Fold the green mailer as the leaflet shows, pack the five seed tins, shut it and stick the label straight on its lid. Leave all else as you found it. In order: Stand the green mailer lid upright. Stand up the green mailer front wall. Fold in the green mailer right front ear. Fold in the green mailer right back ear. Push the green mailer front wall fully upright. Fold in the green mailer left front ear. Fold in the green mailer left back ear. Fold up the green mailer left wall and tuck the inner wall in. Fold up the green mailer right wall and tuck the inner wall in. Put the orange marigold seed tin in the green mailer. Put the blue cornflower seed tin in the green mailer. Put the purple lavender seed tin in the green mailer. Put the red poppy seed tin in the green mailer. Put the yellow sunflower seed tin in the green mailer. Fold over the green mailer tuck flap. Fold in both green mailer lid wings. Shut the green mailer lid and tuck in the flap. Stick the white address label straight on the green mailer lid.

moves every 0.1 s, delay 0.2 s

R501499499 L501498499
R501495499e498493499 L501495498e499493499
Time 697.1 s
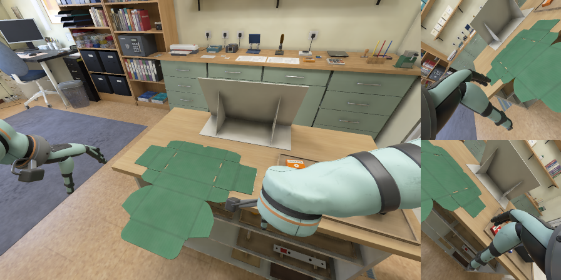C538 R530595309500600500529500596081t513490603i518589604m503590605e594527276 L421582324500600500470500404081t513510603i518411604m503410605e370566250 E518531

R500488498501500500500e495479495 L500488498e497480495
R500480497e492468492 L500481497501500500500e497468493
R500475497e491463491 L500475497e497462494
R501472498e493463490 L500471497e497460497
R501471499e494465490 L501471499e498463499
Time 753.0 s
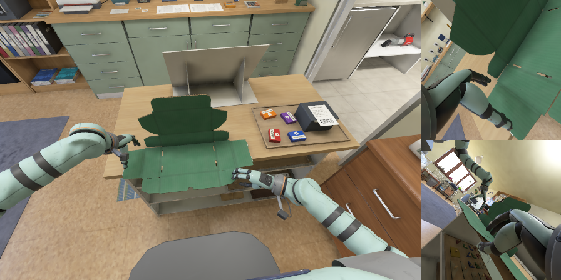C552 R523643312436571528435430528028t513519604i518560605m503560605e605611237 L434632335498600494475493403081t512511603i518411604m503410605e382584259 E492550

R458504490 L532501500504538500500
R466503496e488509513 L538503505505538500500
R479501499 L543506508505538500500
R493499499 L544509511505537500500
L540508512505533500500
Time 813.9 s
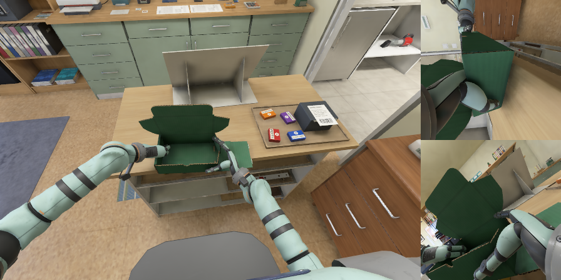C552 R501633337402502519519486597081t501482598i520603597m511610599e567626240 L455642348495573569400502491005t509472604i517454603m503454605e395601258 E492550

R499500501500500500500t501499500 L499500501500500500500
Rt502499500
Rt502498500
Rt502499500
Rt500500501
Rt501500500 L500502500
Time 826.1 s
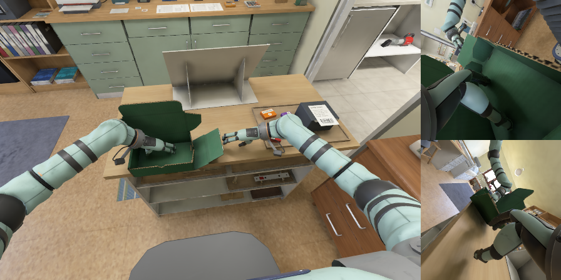C552 R524637352456587522410458489059t513504604i518575605m503575605e600600285 L454644345498598521401501488081t512511603i517411604m503410605e397591273 E492550

R489490499 L500501501489500500500
R489490498 L500501501490500500500m502501501
R487486498 L499501500492500500500t501499500
R485482497 L500502499494500500500
R490487498
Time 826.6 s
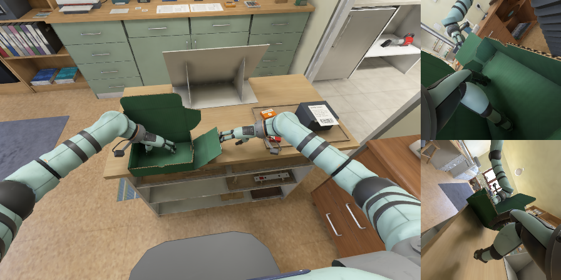C552 R519633352457587522410458490059t513504604i518575605m503575605e599599288 L454644345501600504401502488081t512511603i518411604m503410605e401588278 E492550

R496494499 L500502498
hold
R500498499m500501500
Rm500501501
Lt501499500
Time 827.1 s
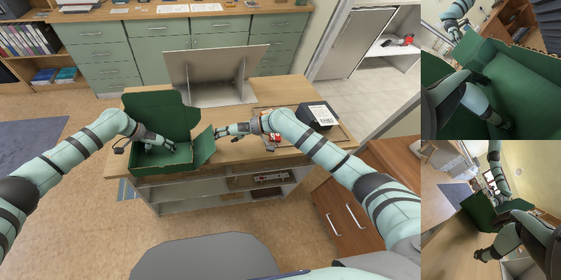C552 R515629351457587522410458489059t513504604i518575605m503575606e599598289 L454644345502600501401502487081t513511603i518411604m503410605e402588279 E492550

Lm502500501
R500498498
Lt500499500
Rm500500499 Lt500498500
hold
Lt500500501
Lm501500501
hold
Lt499502499
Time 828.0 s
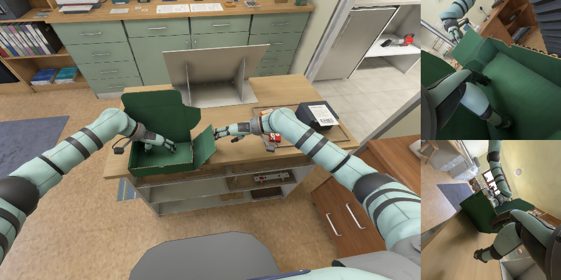C552 R515629351457587522410458489059t513504604i518575605m503575605e599598289 L454644345502600501401502487081t513509603i518411604m503410605e402588279 E492550

hold
hold
R495499502501498500500 L499503498
R490498504m500501500 L499504498
R486493502500499500500m500501501
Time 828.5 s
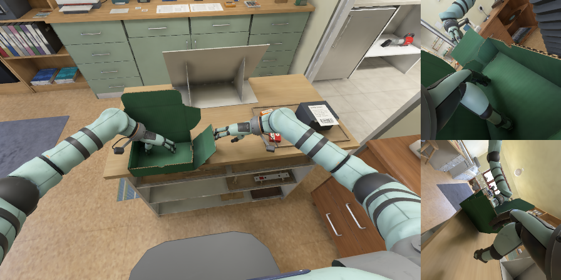C552 R515629351456587522410458489059t513504604i518575605m503575605e598598289 L454644345502600501401502487081t513511603i518411604m503411606e402588279 E492550

R483488499
R479485497 L500504498
R476485496 Lt501499500
R474488496 Lm502500500
R474491496
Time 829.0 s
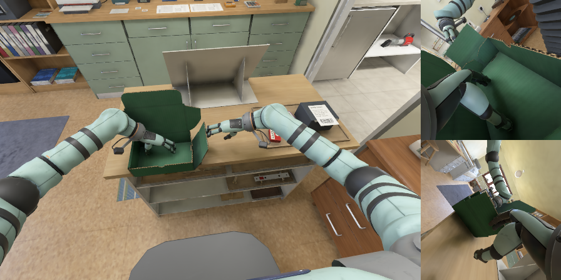C552 R506624352456587522410458487059t513504604i518575605m503575606e594597294 L454644345503600501401503487081t512511603i518411604m503410605e402588279 E492550

R477494496
R480496497
R483499497m501500499 Lt500499500m502501501
R485500497 Lt501498500
R485504497m500500499 Lt501497501
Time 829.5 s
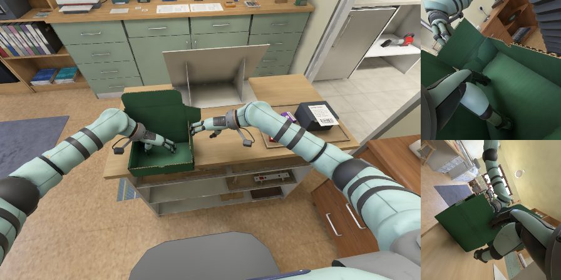C552 R493622350456587522410458487059t513504604i518575605m503575606e587597298 L454644345502600501401503487081t513510603i518411604m504410605e402588279 E492550

R484508497500500501500 Lt501496501
R478511498501501506500i500503500 Lt501496501
R474513499502502510500i500504500 Lt501495501
R483509500502501507500 Lt501494501
Ri500503500 Lm501501501
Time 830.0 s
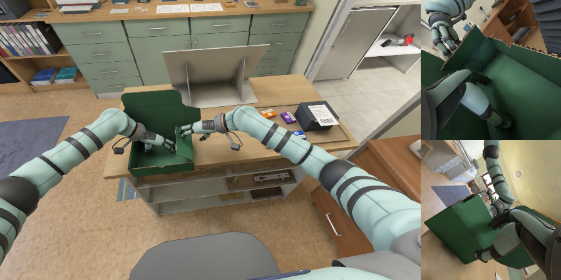C552 R483626349451584523413452488058t513504604i518573605m504575605e578603296 L454644345502600501401502487081t513509603i518411604m504410605e402588279 E492550

Lt500496501m501502502
Lt500497501
Lt500498500
Ri501499500 Lt500499500
hold
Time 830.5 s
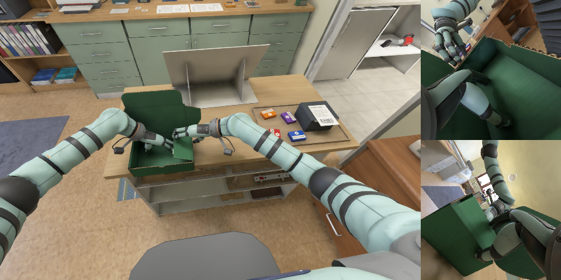C552 R480627349447582524415449487060t513504604i517577605m504575605e577604295 L454644345502600501401502487081t513507603i518411604m503410606e402588279 E492550

hold
R500507501502501499500t500504500i500497500m500498500
R500516502504502497500t500507500i500494500m500495500 Lm502502500
R500517502504502495500
R501515502505502494500t500506500i500493500m500495500 L500504498501501502500
R501511501505502492500t500500501i500498500m500495500 L500504497504501502500
